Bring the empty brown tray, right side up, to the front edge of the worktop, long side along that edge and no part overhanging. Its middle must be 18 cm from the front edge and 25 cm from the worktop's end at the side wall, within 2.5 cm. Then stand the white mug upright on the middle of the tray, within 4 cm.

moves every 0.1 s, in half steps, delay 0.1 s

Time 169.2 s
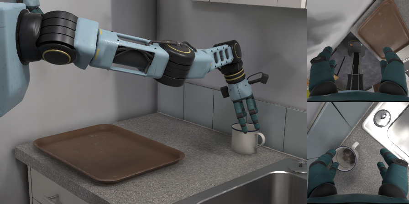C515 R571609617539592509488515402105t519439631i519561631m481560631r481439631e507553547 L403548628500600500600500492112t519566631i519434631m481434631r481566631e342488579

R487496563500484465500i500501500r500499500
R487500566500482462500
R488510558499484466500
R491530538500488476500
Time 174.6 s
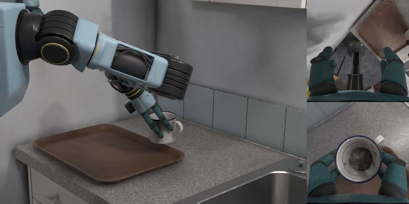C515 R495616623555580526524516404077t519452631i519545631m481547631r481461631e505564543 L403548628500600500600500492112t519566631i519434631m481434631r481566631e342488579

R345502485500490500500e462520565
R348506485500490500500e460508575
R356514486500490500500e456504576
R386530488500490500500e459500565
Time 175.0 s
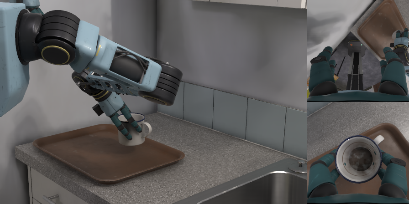C515 R474617621553579529528516405077t519452631i519545631m481547631r481461631e498567554 L403548628500600500600500492112t519566631i519434631m481434631r481566631e342488579

R418542491500490500500e468498548
R454542494e480498529
R476536495e489498518
R490522495
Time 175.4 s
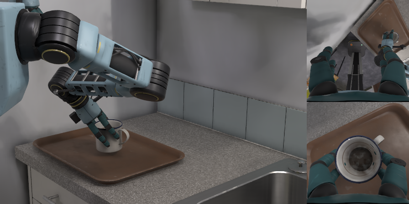C515 R461623620552579532533516407077t519452631i519545631m481547631r481461631e494567560 L402548628500600500600500492112t519566631i519434631m481434631r481566631e342487579

hold
hold
hold
hold
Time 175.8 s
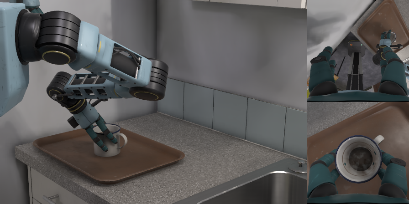C515 R460625619552579532533516407077t519453631i519545631m481546631r481461631e494566560 L403548627500600500600500492112t519566631i519434631m481434631r481566631e342488579

hold
R499498499
hold
hold
hold
R497498497500500500500
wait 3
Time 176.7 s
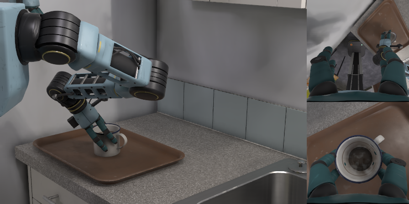C515 R460625619552580531533515407076t519453631i519546631m481546631r481461631e494566560 L403548628500600500600500492112t519566631i519434631m481434631r481566631e342488579

Rt500507500i500487499m500488499r500512499
Rt500502500i500496500m500496500r500503500
Rt500499500i500501500m500501500r500499500
Rt500496500i500503500m500503500r500496500
Rt500495500i500505500m500505500r500493500
Rt500492500i500508500m500509500r500484500
R499498499t500492500m500506500r500487500
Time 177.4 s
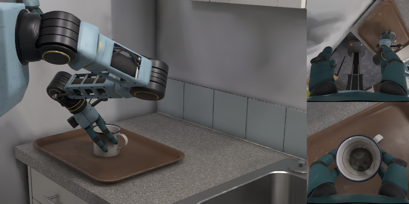C515 R460625619552580531533515407091t519445631i519552631m481553631r481450631e494566560 L403548628500600500600500492112t519566631i519434631m481434631r481566631e342488579

Rt500498500i500504500m500503500r500492500
R499494499t500495500i500507500m500506500r500491500
R499476499t500491500i500511500m500511500r500488500e504484507
R497452500i500510500e511464515
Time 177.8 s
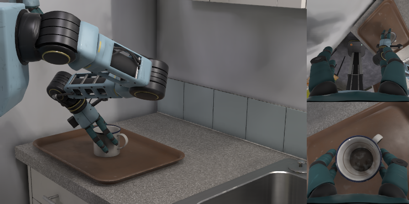C515 R460624619552580532533515407104t519439631i519560631m481560632r481440631e494566560 L403548628500600500600500492112t519566631i519434631m481434631r481566631e342488579

R497418500e516436523
R497392497e519418526
R495376483e519412521
R493374463e521412511
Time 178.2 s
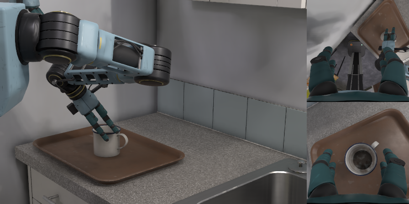C515 R460610619551580532533516407112t519434631i519566631m481566631r481434631e497555564 L403548628500600500600500492112t519566631i519434631m481434631r481566631e342488579

R487384439e520414504
R486400423e520412498
R486422426e516426496
R491444440e510440496
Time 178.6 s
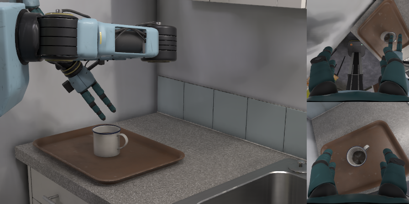C515 R458592608551579533534517407112t519434631i519566631m481566631r481434631e501541563 L403548627500600500600500492112t519566631i519434631m481434631r481566631e342488579

R495466462
hold
hold
hold
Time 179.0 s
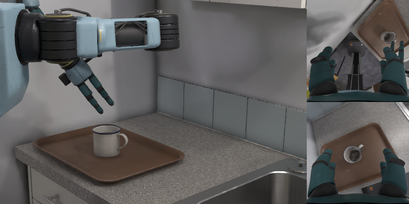C515 R458589605551580532533516407112t519434631i519566631m481566631r481434631e501537563 L403548628500600500600500492112t519566631i519434631m481434631r481566631e342488579

hold
hold
hold
hold
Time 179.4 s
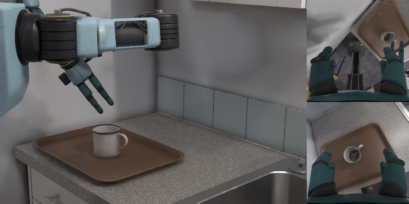C515 R458589604552580532533515407112t519434631i519566631m481566631r481434631e501537563 L403548628500600500600500492112t519566631i519434631m481434631r481566631e342488579

hold
hold
hold
hold
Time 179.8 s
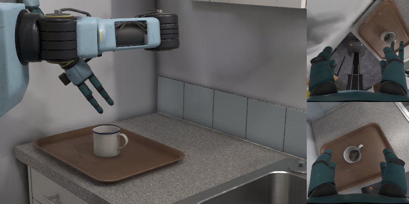C515 R458589605552580531533515407112t519434631i519566631m481566631r481434631e501537563 L403548628500600500600500492112t519566631i519434631m481434631r481566631e342488579

hold
hold
hold
hold
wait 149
done
